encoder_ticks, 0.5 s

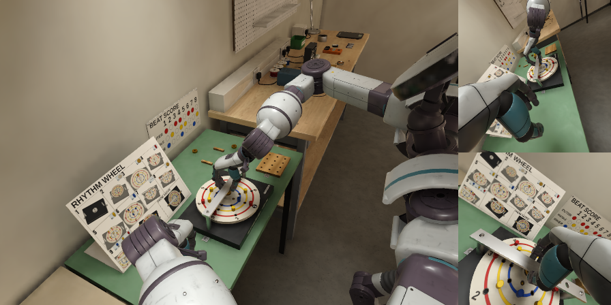R joints 115 34 -102 118 45 -79 93, 677 -2 121, 0 0 -100, 100 -2 0, 24, tips 22 36 153, 33 80 154, 9 81 154. L joints 96 83 -69 112 112 -62 -43, 598 388 215, 1 0 -100, -42 91 0, 42, tips 22 -27 153, 34 -89 154, 9 -89 154. Torso joints 445. Base. Camera 246 748 923, 39 -70 -60, -89 -46 -4
3357,2434,890,3390,2562,1146,3108,24,22,36,153,33,80,154,9,81,154,3140,2990,1265,3322,3319,1341,1563,42,22,-27,153,34,-89,154,9,-89,154,445,0,0,2048

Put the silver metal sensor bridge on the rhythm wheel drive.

3353,2434,889,3388,2557,1148,3109,9,23,51,149,32,72,152,8,73,151,3140,2990,1265,3322,3319,1341,1563,42,22,-26,153,34,-89,154,9,-90,154,445,0,0,2048
